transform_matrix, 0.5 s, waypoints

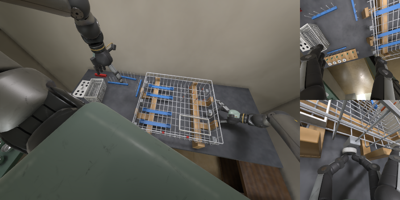R 619 -198 53, 3 80 -60, 80 35 50, 6, tips 0 -12 144, 23 101 130, 0 12 146, -23 103 129. L 344 439 338, 0 0 -100, 0 -100 0, 126, tips 0 76 145, 23 -74 147, 0 -74 147, -23 -74 147. Base. Camera 116 33 733, 44 29 -85, 54 -84 0
right matrix: -0.606 0.795 0.027 0.619 0.491 0.347 0.799 -0.198 0.626 0.497 -0.600 0.053; gripper: 0.006; thumb: 0.000 -0.012 0.144; index: 0.023 0.101 0.130; middle: 0.000 0.012 0.146; ring: -0.023 0.103 0.129
left matrix: 1.000 0.000 -0.003 0.344 0.000 -1.000 0.002 0.439 -0.003 -0.002 -1.000 0.338; gripper: 0.126; thumb: 0.000 0.076 0.145; index: 0.023 -0.074 0.147; middle: 0.000 -0.074 0.147; ring: -0.023 -0.074 0.147
base: 0.000 0.000 0.000

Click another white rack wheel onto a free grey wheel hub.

right matrix: -0.607 0.794 0.011 0.611 0.472 0.350 0.810 -0.176 0.639 0.497 -0.587 0.053; gripper: 0.020; thumb: 0.000 -0.021 0.147; index: 0.023 0.103 0.130; middle: 0.000 0.017 0.149
left matrix: 1.000 0.000 -0.003 0.343 0.000 -1.000 0.000 0.440 -0.003 0.000 -1.000 0.337
base: 0.000 0.000 -0.001
